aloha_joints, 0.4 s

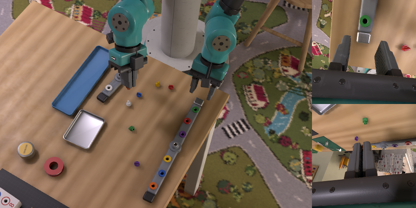R joints -13 44 102 -70 21 23, 747 -101 140, 48 7 -88, -67 67 -31, 3. L joints -8 46 111 -85 14 67, 697 110 59, 38 -13 -91, -33 -94 0, 44. Camera 1473 47 1301, -50 -5 -87, -13 99 2
[-0.138, 0.804, 1.945, -1.488, 0.244, 1.169, 0.47, -0.228, 0.771, 1.786, -1.214, 0.366, 0.400, 0.03]

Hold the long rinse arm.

[-0.130, 0.823, 1.932, -1.523, 0.239, 1.197, 0.47, -0.227, 0.771, 1.786, -1.213, 0.366, 0.399, 0.00]
